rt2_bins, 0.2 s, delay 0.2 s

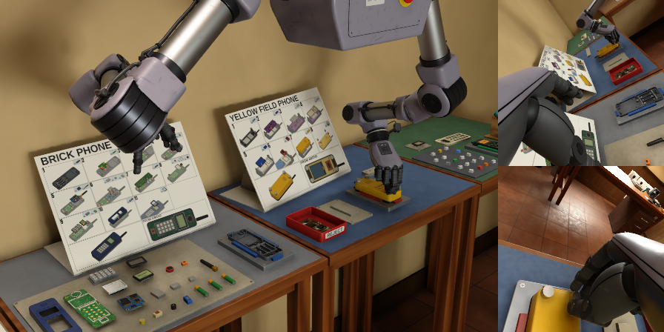R 187 -393 57, 0 0 -100, -92 38 0, 8, tips 14 33 125, 21 58 126, 5 55 126, -11 40 66, -27 38 60. L 319 281 289, 0 -17 -99, -18 97 -17, 96, tips 15 12 123, 26 -105 124, 5 -106 125, -16 -106 122, -40 -102 103. Base. Camera -832 924 767, 73 -58 -36, -63 -78 -3

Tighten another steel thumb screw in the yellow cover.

0 127 128 128 128 128 74 255 127 128 128 128 127 128 128 127 128 128 128 127 128 128 127 128 128 128 128 128 128 0 128 128 128 128 128 128 128 128 128 128 128 128 128 128 128 128 128 128
